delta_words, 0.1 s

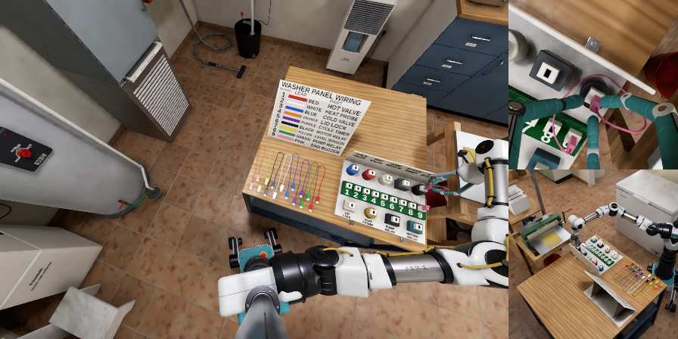R 813 780 220, 2 100 -1, 94 -2 -33, 22, tips 0 -20 200, 14 8 200, -14 8 200. Base. Head -11 69. Camera 886, -1 93 36, 100 1 0

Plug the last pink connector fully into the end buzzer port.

R right 0 close 8i494497499m506497499 B500500500
